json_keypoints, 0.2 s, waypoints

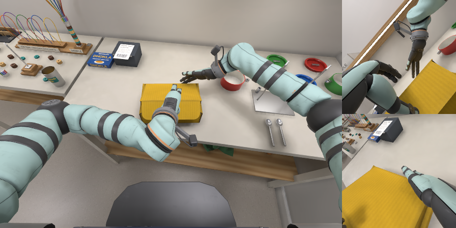R 508 -62 117, -60 70 -39, 74 31 -59, 24, tips 47 87 62, 23 120 82, 4 129 85. L 411 -16 153, 50 -9 -86, -85 14 -51, 63, tips 13 1 105, 18 -75 105, 4 -75 105. Base. Head 0 52. Camera 123 -1 551, 53 0 -85, 0 -100 0
{"right": {"points": [580.2, -145.5, 163.9, 491.4, -68.8, 130.3, 524.5, -55.1, 103.8], "thumb": [46.6, 87.4, 62.5], "index": [22.6, 119.9, 81.6], "middle": [3.9, 129.0, 85.3]}, "left": {"points": [351.4, -5.5, 256.4, 375.6, -10.2, 131.8, 446.5, -21.9, 173.9], "thumb": [13.0, 0.9, 104.7], "index": [17.6, -75.0, 105.4], "middle": [3.6, -74.8, 105.2]}, "base": [0.0, 0.0, 0.000], "head": [0.001, 0.906]}

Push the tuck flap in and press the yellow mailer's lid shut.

{"right": {"points": [580.5, -145.3, 163.7, 491.5, -68.8, 130.2, 524.8, -54.9, 103.5], "thumb": [46.6, 87.2, 62.6], "index": [22.0, 119.7, 81.6], "middle": [3.7, 127.9, 86.2]}, "left": {"points": [352.6, -6.0, 243.2, 380.1, -11.0, 120.0, 447.0, -22.0, 160.8], "thumb": [13.0, -2.9, 104.6], "index": [17.6, -74.5, 105.4], "middle": [3.6, -74.3, 105.2]}, "base": [0.0, 0.1, 0.000]}
